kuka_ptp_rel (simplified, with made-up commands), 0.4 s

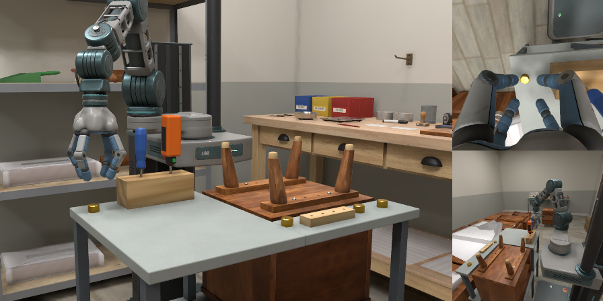R joints 93 -49 19 115 -1 41 -83, 327 -417 94, 8 -5 -100, 76 65 3, 56, tips 0 -37 158, 37 0 157, 0 37 157, -37 0 158. Torso joints 579. Base. Camera 1450 -780 321, -82 55 -15, 55 83 0

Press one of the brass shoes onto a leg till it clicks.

PTP_REL {A1 -2.71, A2 3.23, A3 9.00, A4 -5.95, A5 0.96, A6 1.17, A7 -4.80}
GRIP(55.9)
